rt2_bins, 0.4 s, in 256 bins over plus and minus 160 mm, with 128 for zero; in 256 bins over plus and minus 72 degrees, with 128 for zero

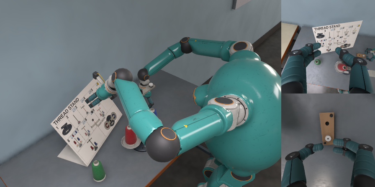R 527 -134 55, 1 0 -100, 95 -32 1, 22, tips 0 -20 130, 12 19 131, -12 19 131. L 541 299 432, 70 -14 -70, -20 -98 0, 38, tips 0 28 146, 12 -27 146, -12 -27 146. Base. Camera -15 952 1088, 37 -70 -61, -90 -43 -5

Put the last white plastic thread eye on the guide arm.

0 128 129 104 128 128 128 211 128 128 128 128 128 128 128 128 128 128 128 128 128 128 128 179 128 128 128 128 128 128 128 128 128 128 128 128
